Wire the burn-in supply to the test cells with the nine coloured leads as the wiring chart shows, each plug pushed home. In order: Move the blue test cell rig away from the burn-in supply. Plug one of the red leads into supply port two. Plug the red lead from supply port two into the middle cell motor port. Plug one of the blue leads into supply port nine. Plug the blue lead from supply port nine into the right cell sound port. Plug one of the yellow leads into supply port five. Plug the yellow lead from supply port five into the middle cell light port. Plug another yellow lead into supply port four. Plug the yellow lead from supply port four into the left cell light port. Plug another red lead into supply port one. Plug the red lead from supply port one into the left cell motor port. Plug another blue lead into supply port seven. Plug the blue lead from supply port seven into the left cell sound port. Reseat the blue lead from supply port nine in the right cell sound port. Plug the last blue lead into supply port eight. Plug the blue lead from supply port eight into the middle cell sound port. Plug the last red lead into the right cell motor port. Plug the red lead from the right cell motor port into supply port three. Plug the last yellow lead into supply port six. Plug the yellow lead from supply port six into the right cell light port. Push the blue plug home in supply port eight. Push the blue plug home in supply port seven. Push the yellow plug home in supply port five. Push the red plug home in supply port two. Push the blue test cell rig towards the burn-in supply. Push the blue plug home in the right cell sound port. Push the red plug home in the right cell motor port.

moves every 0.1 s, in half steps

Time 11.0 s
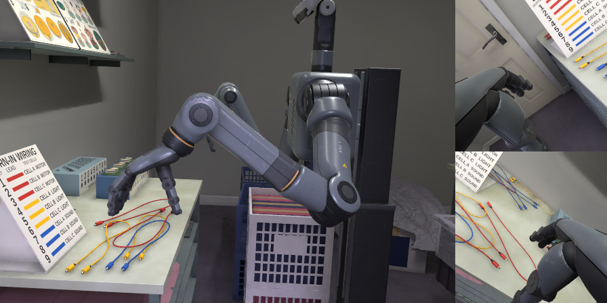C509 R476559664500600500400500503096t517487622i529606624m506607625r482607621e551583663 L464564480501600500600499497096t517513622i529394624m506393625r482393621e560561500

hold
B500500497
B500500491
B500500480
R501500503 L499500502 B500500470
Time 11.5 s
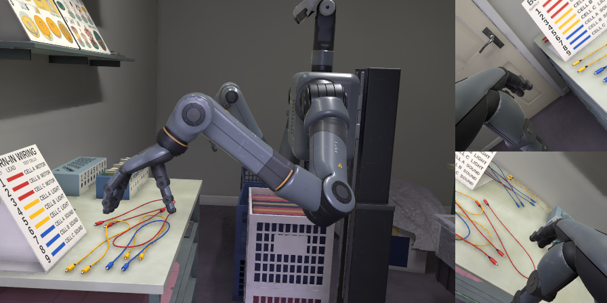C509 R478559668500600500400500507096t517487622i529606624m506607625r482607621e553583664 L460564485501600500600499493096t517513622i529394624m506393625r482393621e558561501

L498500503 B500500460
B500500453
L498498503 B500500445
R502500501 B500500439
B500500433
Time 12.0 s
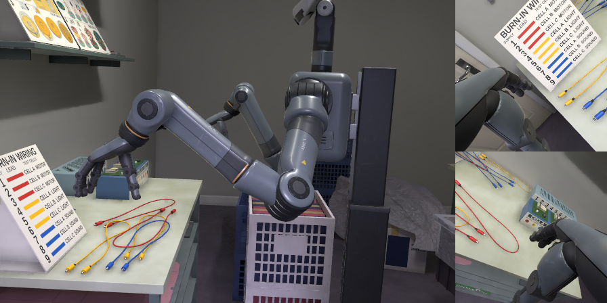C509 R493559688500600500404500526096t517487622i529606624m506607625r482607621e564583668 L437564512501600500596499473096t517513622i529394624m506393625r482393621e538561507

B500500428
B500500424
L501500503 B500500421
R502500501 B500500419
B500500418
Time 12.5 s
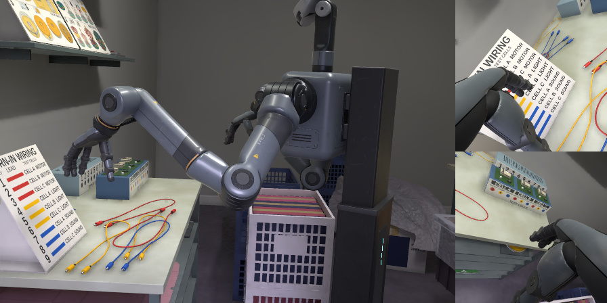C509 R520560710500600500415500553096t517487622i529606624m506607625r482607621e582583671 L416564559501600500585499447096t517513622i529394624m506393625r482393621e511561524

B500500419
B500500421
B500500424
B500500428
B500500434
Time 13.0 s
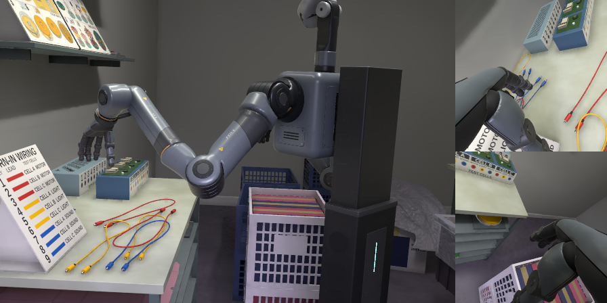C509 R552560724500600500434500575096t517487622i529606624m506607625r482607621e600583669 L408564608501600499566499425096t517513622i529394623m506393625r482393621e489561549

B500500439
R498500499 L499500497 B500500447
B500500455
L499500497 B500500464
B500500472
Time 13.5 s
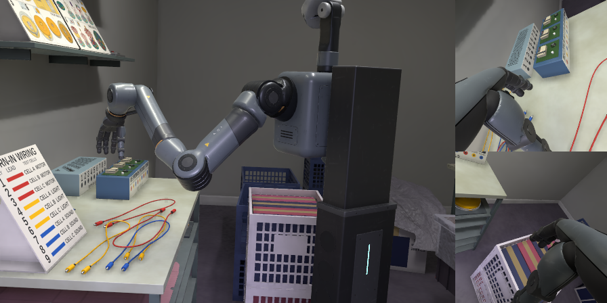C509 R572560728500600500448500586096t517487622i529606624m506607625r482607621e612583664 L411564639501600499552499414096t517513622i529394623m506393625r482393621e480561567

R498498499 L499498497 B500500482
B500500492
R498500499 L499500497 B504500499
R498500499 B514500501
L499502502 B527500501
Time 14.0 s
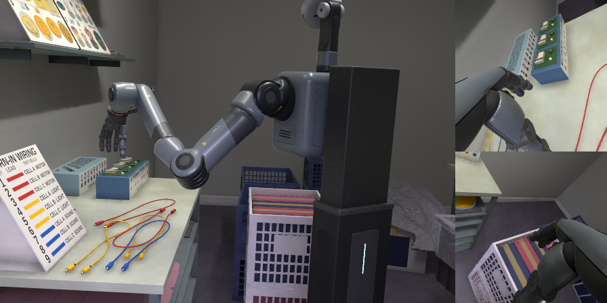C509 R573559730500600501450499587096t517487622i529606624m506607625r482607621e612583665 L410563645500600500550500413096t517513622i529394623m506393625r482393621e477561573

B539500500
B549500500
B556500500
B561500500
B563500500
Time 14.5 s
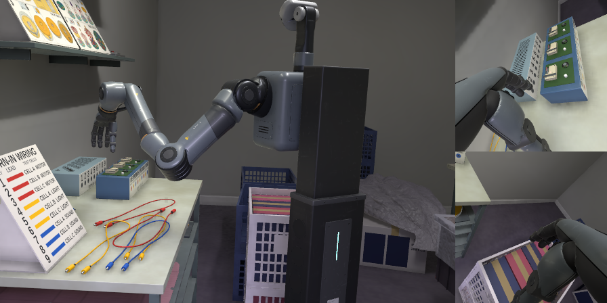C509 R558559757500600501450500587096t517487622i529606624m506607625r482607621e598583689 L395564671501600499550499413096t517513622i529394623m506393625r482393621e464561597

B562500500
B558500500
B551500500
B543500500
B532500500
